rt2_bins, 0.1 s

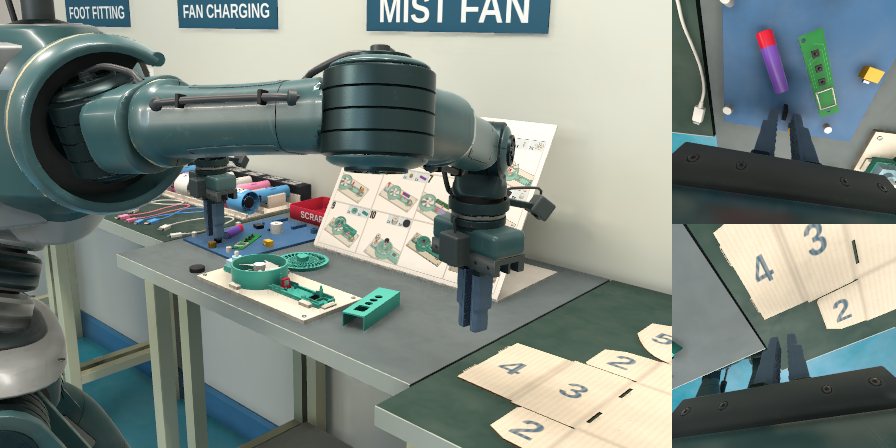R 439 -339 98, 0 0 -100, 3 -100 0, 10. L 376 391 33, 0 0 -100, 18 -98 0, 17. Base. Camera -109 -980 452, 47 84 -27, 87 -49 0

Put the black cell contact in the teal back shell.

0 128 128 128 128 128 128 231 128 128 128 128 128 128 216 128 128 128
